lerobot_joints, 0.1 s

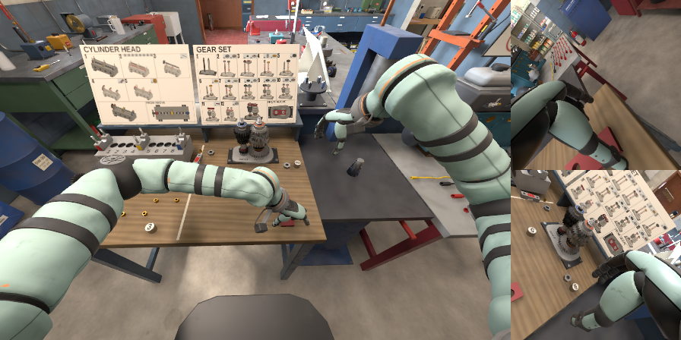R joints 59 59 -21 120 104 -116 76, 486 -199 261, 0 0 -100, 94 34 0, 57, tips 12 5 104, 17 74 106, 3 74 105. L joints 81 26 -81 104 85 -52 20, 357 -116 58, 0 -1 -100, 0 100 -1, 60, tips 12 10 103, 13 -89 104, 5 -36 63. Torso joints 245. Base. Head -1 41. Camera 142 -3 548, 66 -2 -75, -2 -100 0
{"right_j1.pos": 58.5, "right_j2.pos": 58.6, "right_j3.pos": -20.7, "right_j4.pos": 120.2, "right_j5.pos": 104.0, "right_j6.pos": -116.0, "right_j7.pos": 75.9, "right_grip.pos": 70, "right_thumb_x.pos": 12.4, "right_thumb_y.pos": 5.2, "right_thumb_z.pos": 104.4, "right_index_x.pos": 17.5, "right_index_y.pos": 74.3, "right_index_z.pos": 105.5, "right_middle_x.pos": 3.5, "right_middle_y.pos": 74.3, "right_middle_z.pos": 105.1, "left_j1.pos": 80.9, "left_j2.pos": 26.2, "left_j3.pos": -81.4, "left_j4.pos": 103.7, "left_j5.pos": 84.7, "left_j6.pos": -52.5, "left_j7.pos": 20.0, "left_grip.pos": 75, "left_thumb_x.pos": 12.4, "left_thumb_y.pos": 10.0, "left_thumb_z.pos": 103.3, "left_index_x.pos": 12.5, "left_index_y.pos": -89.4, "left_index_z.pos": 103.6, "left_middle_x.pos": 5.1, "left_middle_y.pos": -36.5, "left_middle_z.pos": 63.2, "t1.pos": 245.1, "forward.pos": 0.0, "left.pos": 0.0, "turn_left.pos": 0.0, "pan.pos": -1.3, "tilt.pos": 41.3}

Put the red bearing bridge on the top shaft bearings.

{"right_j1.pos": 56.6, "right_j2.pos": 57.4, "right_j3.pos": -20.5, "right_j4.pos": 121.1, "right_j5.pos": 102.4, "right_j6.pos": -114.8, "right_j7.pos": 73.7, "right_grip.pos": 71, "right_thumb_x.pos": 12.3, "right_thumb_y.pos": 4.9, "right_thumb_z.pos": 104.4, "right_index_x.pos": 17.5, "right_index_y.pos": 74.1, "right_index_z.pos": 105.5, "right_middle_x.pos": 3.4, "right_middle_y.pos": 73.8, "right_middle_z.pos": 105.1, "left_j1.pos": 80.5, "left_j2.pos": 28.4, "left_j3.pos": -81.2, "left_j4.pos": 105.4, "left_j5.pos": 82.4, "left_j6.pos": -52.8, "left_j7.pos": 24.2, "left_grip.pos": 59, "left_thumb_x.pos": 12.4, "left_thumb_y.pos": -2.0, "left_thumb_z.pos": 104.4, "left_index_x.pos": 12.5, "left_index_y.pos": -81.4, "left_index_z.pos": 105.6, "left_middle_x.pos": 5.1, "left_middle_y.pos": -36.4, "left_middle_z.pos": 62.9, "t1.pos": 245.1, "forward.pos": -0.3, "left.pos": 0.3, "turn_left.pos": 0.0, "pan.pos": -1.3, "tilt.pos": 41.3}
